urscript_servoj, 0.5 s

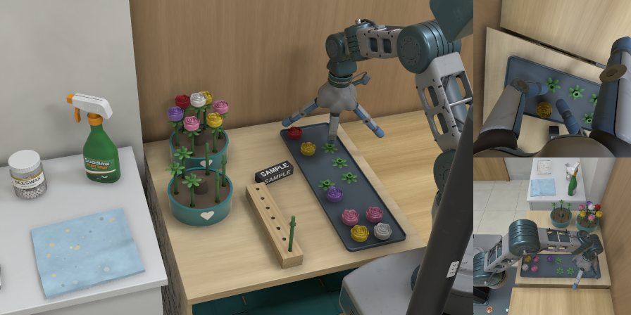R joints 32 -43 38 86 0 56 -143, 639 -5 60, 0 0 -100, -90 44 0, 28, tips 0 -24 158, 124 0 138, 0 24 157, -124 0 138. Torso joints 534. Base. Camera -561 643 1059, 74 -24 -63, -29 -96 2
servoj([0.5660, -0.7525, 0.6595, 1.5017, -0.0067, 0.9804, -2.4902])
rq_move(210)
set_thumb([0.000, -0.024, 0.158])
set_index([0.124, 0.000, 0.138])
set_middle([0.000, 0.024, 0.157])
set_ring([-0.124, 0.000, 0.138])
set_torso([0.534])
set_base([0.000, 0.000, 0.0000])

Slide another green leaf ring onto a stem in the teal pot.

servoj([0.5681, -0.7576, 0.6863, 1.5126, -0.0043, 0.9405, -2.4975])
set_base([0.000, 0.000, -0.0001])
